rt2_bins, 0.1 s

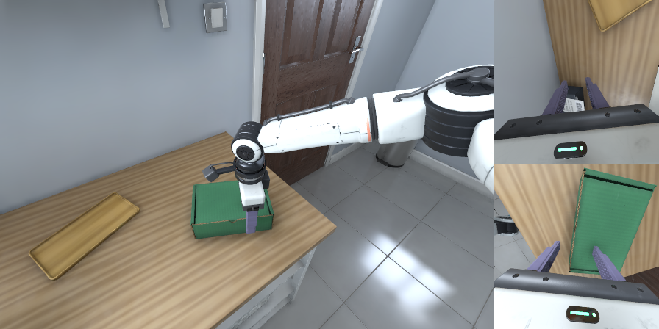R 510 -54 861, 8 1 -100, 100 3 8, 83. L 472 668 932, 40 23 -89, -76 -45 -46, 46. Base. Camera 153 -10 1360, 74 -9 -66, -12 -99 0

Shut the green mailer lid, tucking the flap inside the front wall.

0 128 128 128 128 128 128 90 124 150 126 128 126 128 164 128 128 128
